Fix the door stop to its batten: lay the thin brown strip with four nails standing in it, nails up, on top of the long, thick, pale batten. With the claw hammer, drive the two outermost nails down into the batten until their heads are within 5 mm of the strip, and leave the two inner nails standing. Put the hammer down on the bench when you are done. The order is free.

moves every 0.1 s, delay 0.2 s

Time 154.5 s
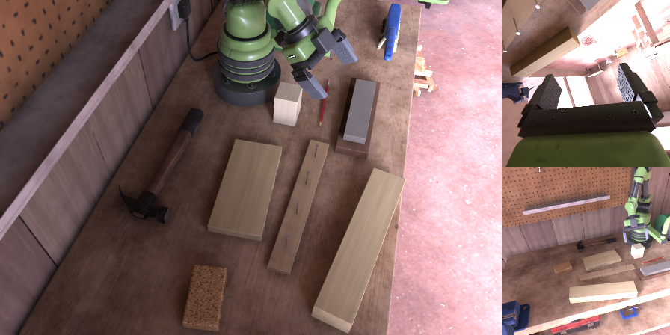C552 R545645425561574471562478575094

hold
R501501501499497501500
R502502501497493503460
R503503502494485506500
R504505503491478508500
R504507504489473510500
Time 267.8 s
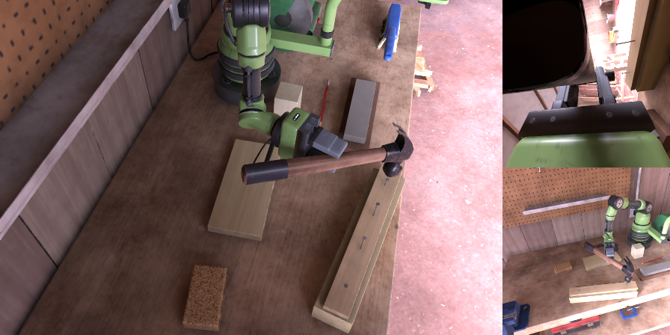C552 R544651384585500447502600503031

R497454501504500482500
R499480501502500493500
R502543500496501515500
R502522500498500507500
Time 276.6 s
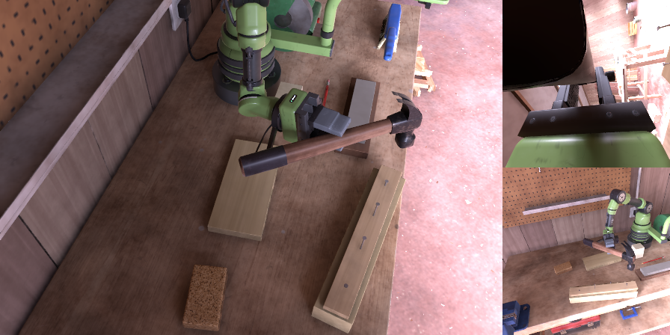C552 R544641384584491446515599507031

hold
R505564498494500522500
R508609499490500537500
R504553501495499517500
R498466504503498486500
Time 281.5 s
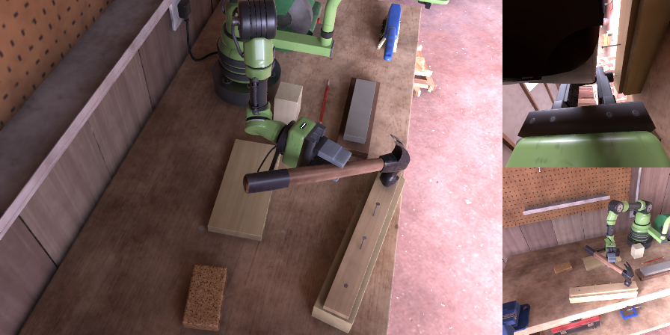C552 R546659384584504446496600501031

R502521500498500506500
R497455501504499482500
R499481501503499494500
R503542499496500515500
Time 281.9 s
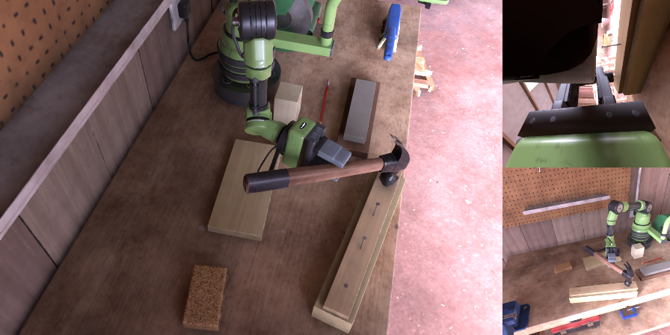C552 R546659384584504446496600501031

R502520500498500507500
R497455501504500483500
R499481502502500494500
R503543500496500515500
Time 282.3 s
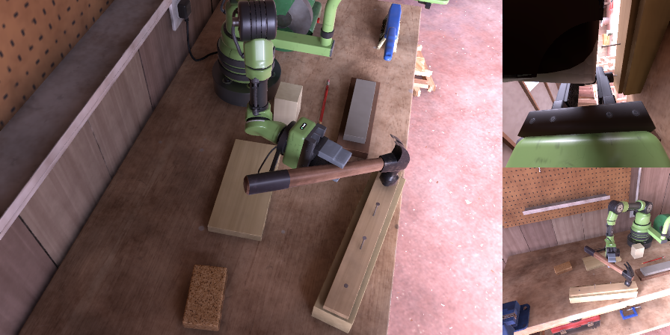C552 R547662384584507446492600500031

R502520500498500506500
R497454501504499482500
R498480501502500494500
R502542500496501515500
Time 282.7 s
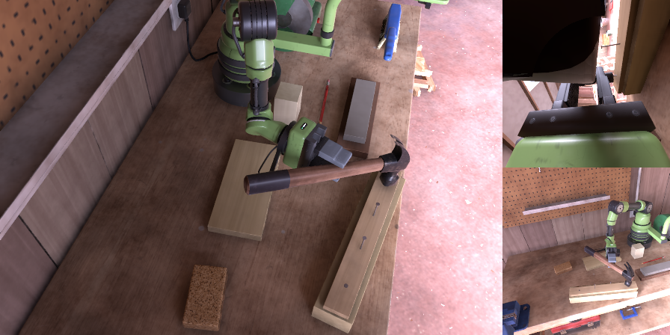C552 R547663384584507446492600500031

R502520500498500506500
R498455501504499482500
R499480501503499494500
R502542499496501515500
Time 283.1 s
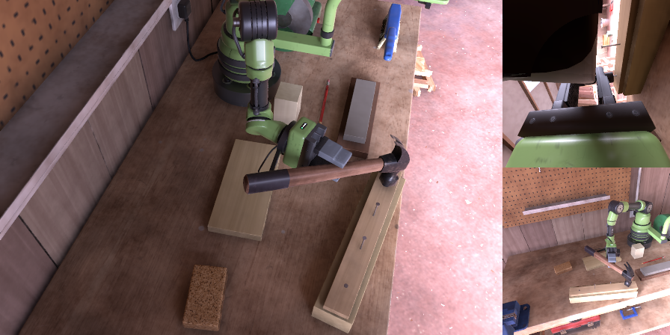C552 R547663384584506446492600500031

R502520500498500507500
R497455501504500482500
R499481501502500494500
R502542500496500515500
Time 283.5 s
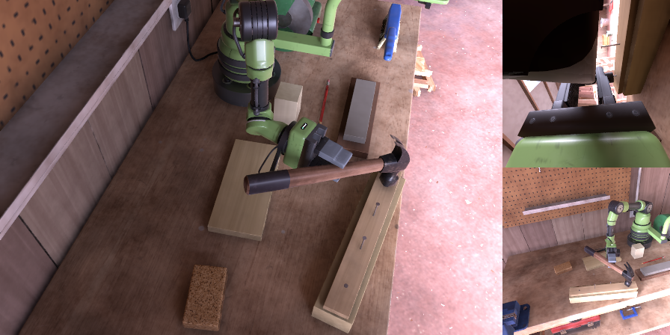C552 R547659384584505446495600501031

R502520500498500506500
R497454501504499482500
R499480501503500494500
R502542499496501515500
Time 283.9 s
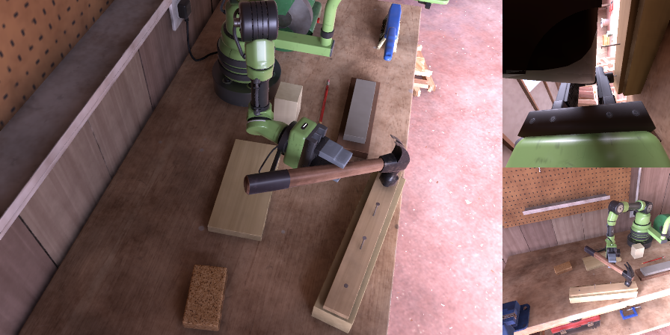C552 R547663384584506445492600500031

R502521500498500507500
R497455500504499482500
R499480501502500494500
R502542500496501515500
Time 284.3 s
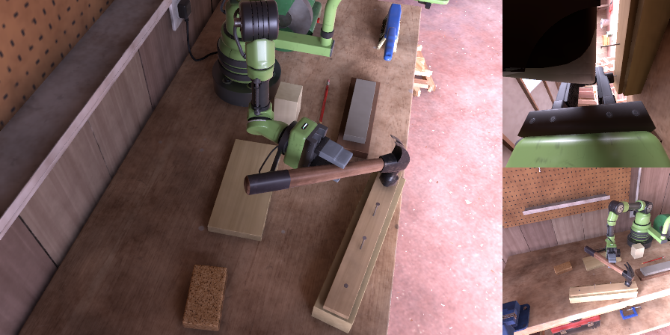C552 R547663384583507445492600500031

R502521501498500506500
R497455501504499482500
R499481501502499494500
R502542499496500515500
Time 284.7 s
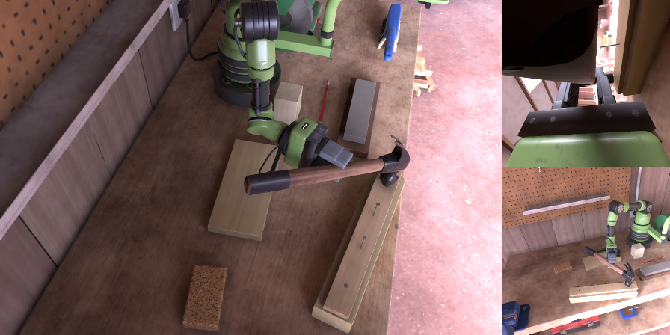C552 R547663384583507445492600500031

R502520500498500506500
R496443500505500478500
R494415501508499471500
R495436500505500477500
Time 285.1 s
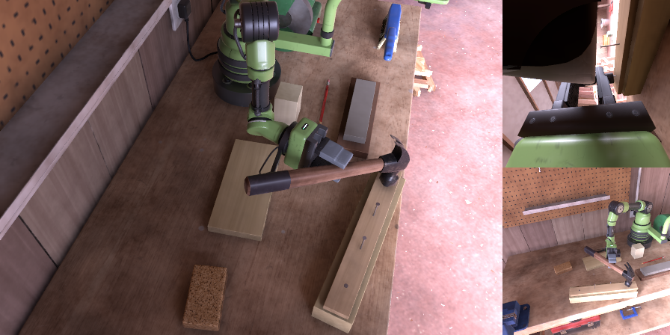C552 R547663384583506445492600500031

hold
R500491500
hold
hold
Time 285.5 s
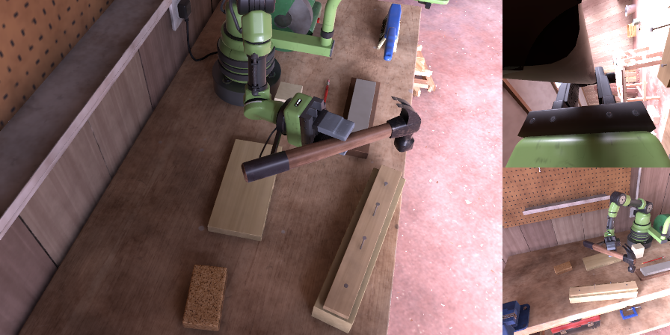C552 R546644384583491445515599506030

R504563498494501522500
R506607498491502538500
R503553500496501518500
R497467502504500487500
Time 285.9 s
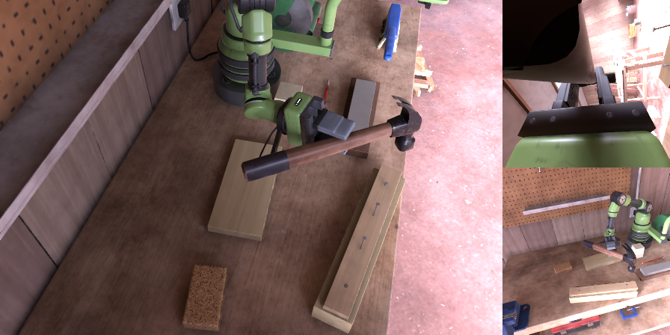C552 R547652384583499444504600503030

R498484502503500494500
R502543500496501515500
R501521500498500506500
R497456501504499483500
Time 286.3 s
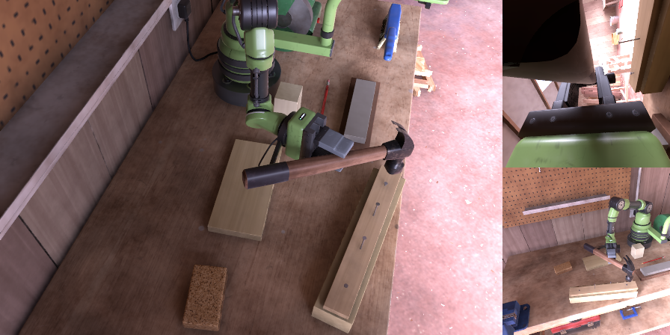C552 R547661384582506443493600501030

R499481501503499495500
R503541500496500515500
R502520501498500506500
R497456501504499482500
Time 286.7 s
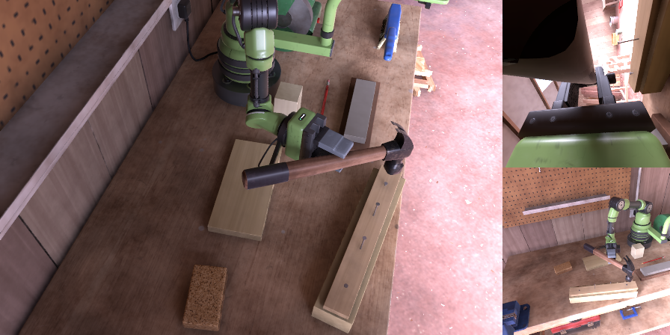C552 R547657384583504444497600502030

R499482501502499494500
R502542499496500515500
R502520500498500506500
R497455501504500483500
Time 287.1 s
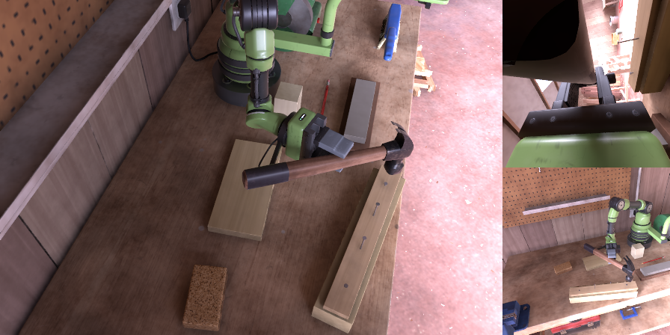C552 R547658384583503444498600502030

R498481502502500494500
R502541500496500515500
R502520500498500506500
R497455501504499483500
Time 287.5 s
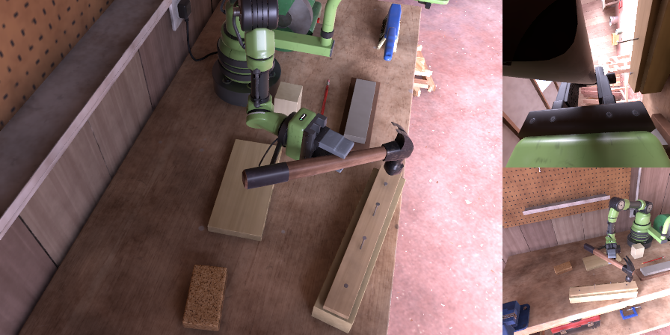C552 R547661384582507444493600501030

R499481501502500494500
R502542500496500515500
R502520500498500506500
R497455501504499482500
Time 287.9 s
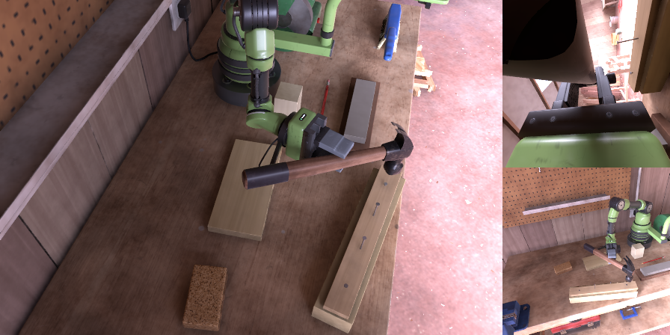C552 R547661384582507444493600501030

R499481501502499494500
R502541499496500515500
R501520500498500506500
R497455501504500482500
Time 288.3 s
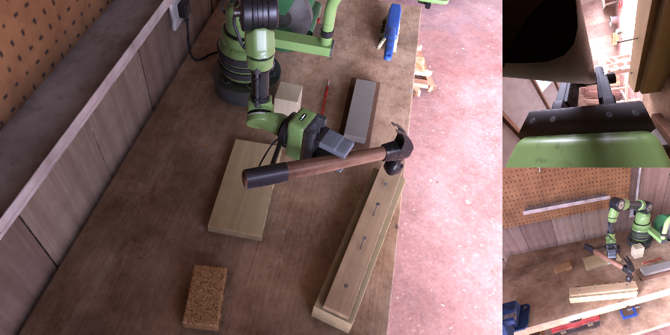C552 R547658384583504444498600503030

R499482501502500494500
R503542499495500515500
R502520500498500507500
R497455501504499483500
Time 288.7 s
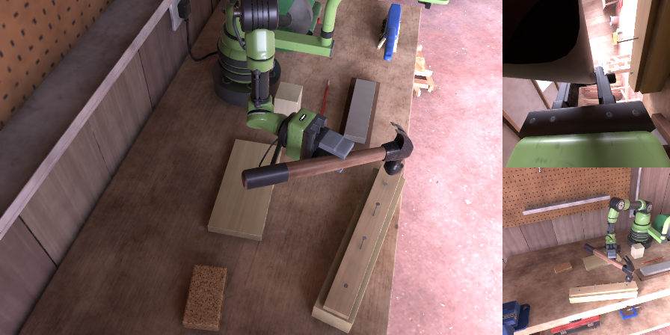C552 R547658384583503444498600503030

R499481502502499494500
R502541500496500515500
R502520500498500506500
R497455500504500483500
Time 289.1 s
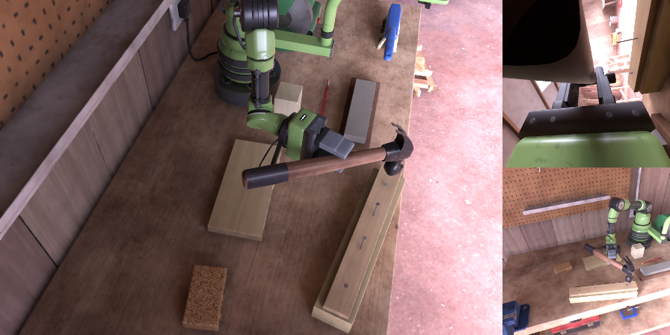C552 R547658384583503444498600502030

R499481501502500494500
R502541500495500515500
R502520500498500506500
R497455500504499483500
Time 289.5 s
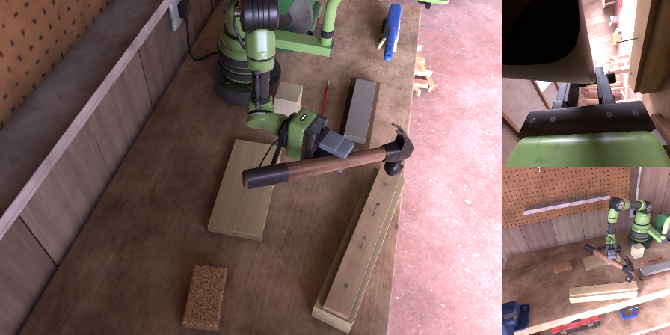C552 R548662384582507444493600501030

R499481501503499494500
R502542500496500515500
R502520500498500506500
R496445500505500479500
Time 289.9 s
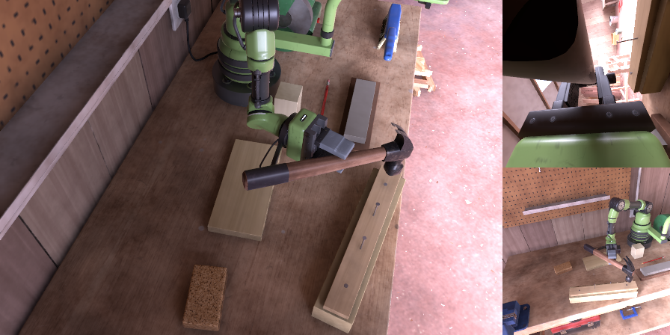C552 R547658384583504444498600503030

R494417502508499471500
R495436500
R498473500502499489500
hold
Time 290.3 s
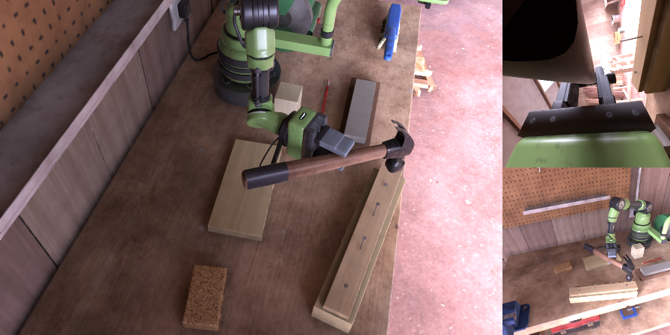C552 R547647384583494444512599507030

hold
hold
R503558499495502518500
R505610498491503535500
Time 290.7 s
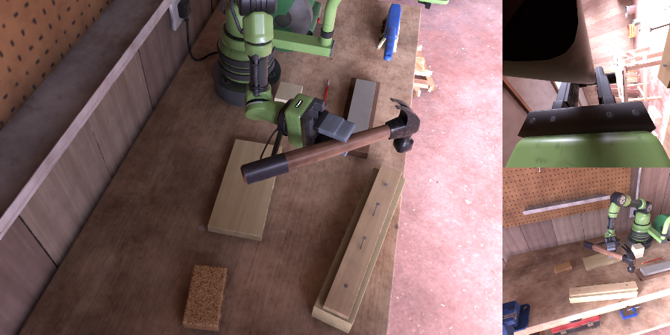C552 R546645384583492445515599507030

R503568500495502519500
R497471502504500485500
R498472503503499488500
R502536499496500513500
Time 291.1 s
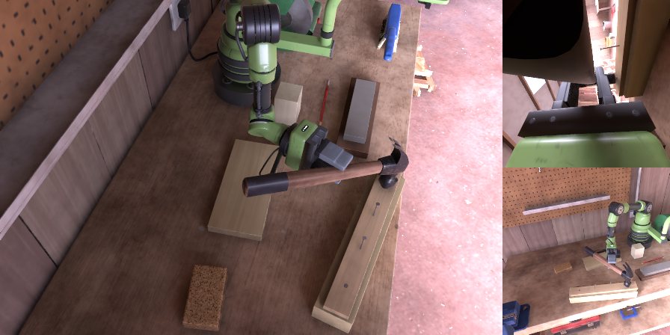C552 R547666384582506443494600501030

R502532500497500511500
R498461501504499485500
R499470503504499490500
R502536500496500513500
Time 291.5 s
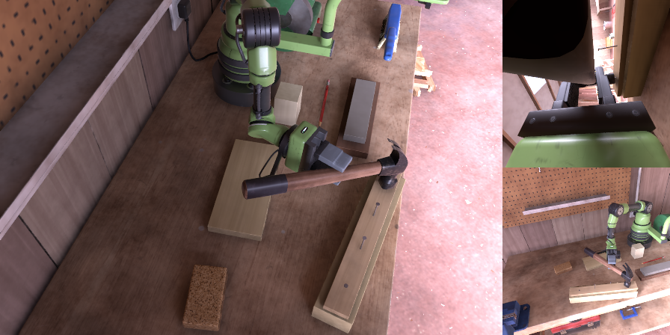C552 R547664384582504443497600502031

R502532500497500510500
R498462501503499484500
R499470502504499490500
R502535499496500513500
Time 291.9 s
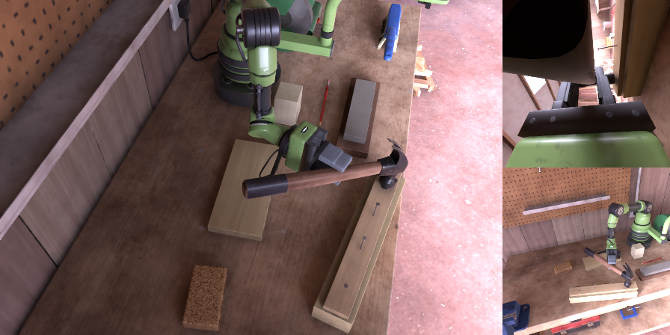C552 R547664384582504443497600502031

R502531500497500510500
R498461501503499485500
R498470502503499490500
R502536499496500513500
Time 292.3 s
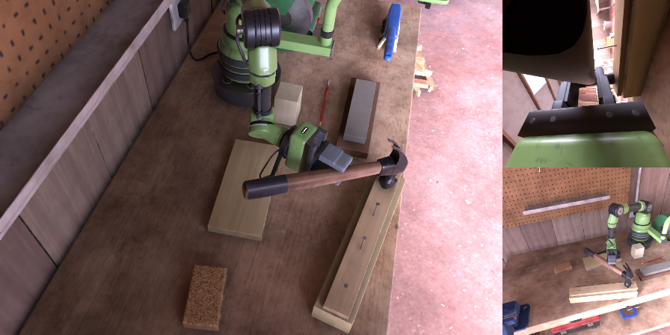C552 R548667384582505443495600501030

R502532500497500510500
R498457501504499483500
R496418503509498471500
R496429500
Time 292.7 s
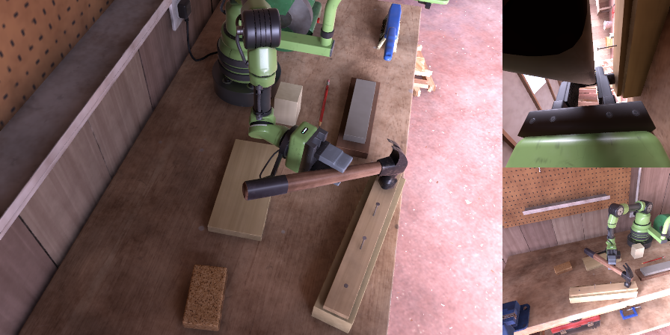C552 R548664384582503443497600502031

hold
R499488500500500495500
hold
hold
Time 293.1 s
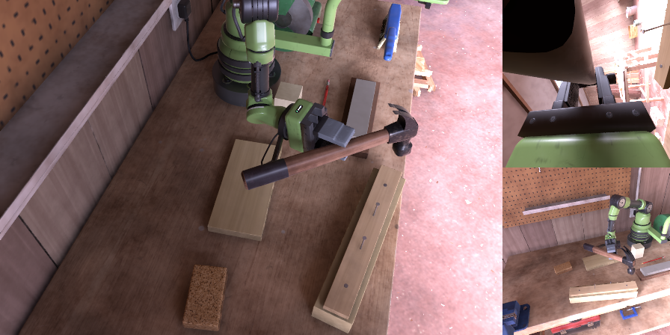C552 R547647384582490444517598508030

hold
R495499495504503497500
R490501490508506495500
R481503483514511493500
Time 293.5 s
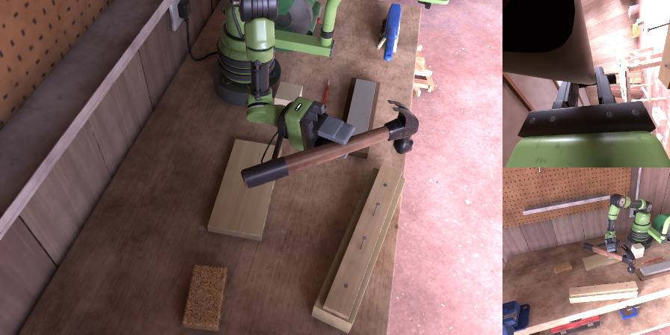C552 R546647384581490442519598509030

R474505479519514491500
R468506477522516490500
R465508477524518488500
R462509479524519488500
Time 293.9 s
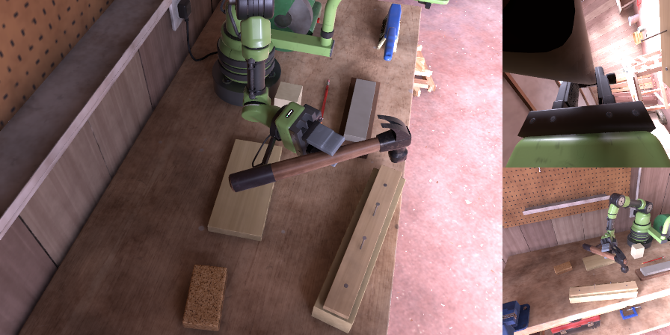C552 R537649377570498429529592526030

R460510481524519487500
R459511484523520487500
R458512486522520486500
R458513489522521486500
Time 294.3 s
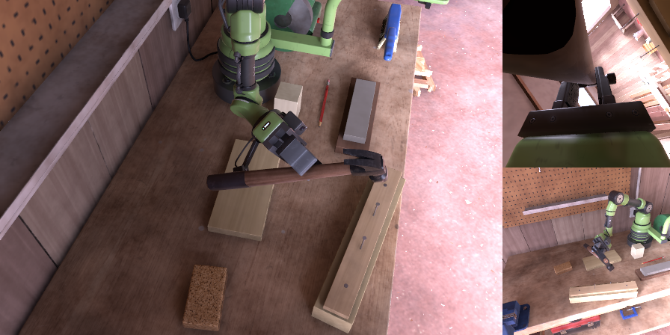C552 R526652371555509417546580540030

R457514491522521485500
R457515494521521485500
R456515497520522485500
R457515500519522486500
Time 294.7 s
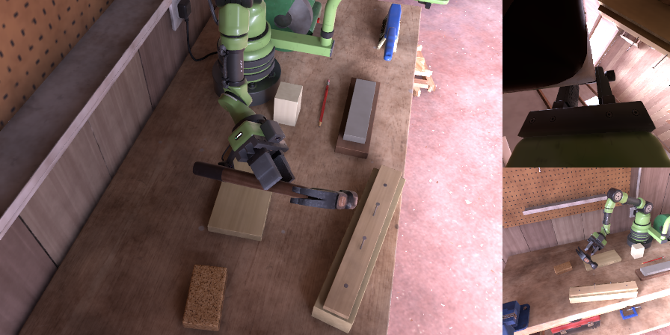C552 R510658368535527410569557544030

R457515503519522486500
R457515506518522486500
R458515509518523485500
R459515512517523485500
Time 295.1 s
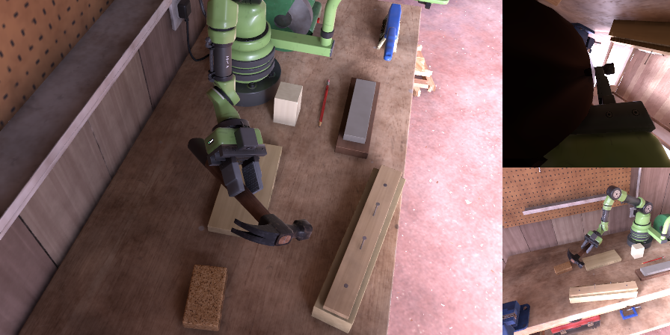C552 R498663369519542411585539537030

R460515515517524486500
R461514518516524486500
R462514520516524486500
R464515523516524486500
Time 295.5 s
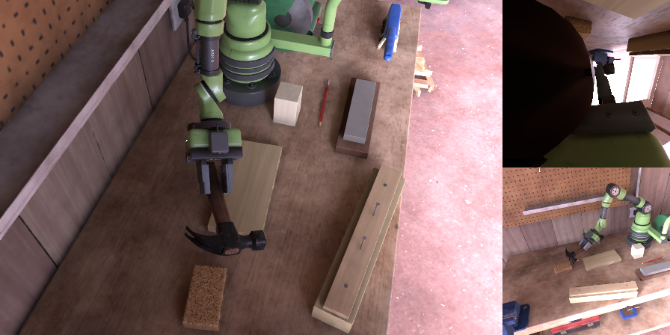C552 R484668373503559419597519517030

R466516524515524487500
R470525524513522489500
R476534521511518491500
R485537515507512494500
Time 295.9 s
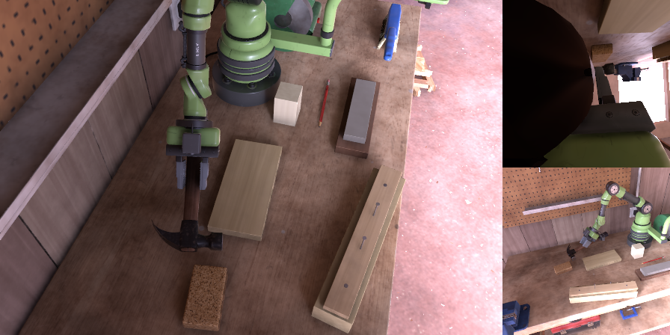C552 R472676382492575434599502489030

R492534508
R497529503
R499525501
R500523500
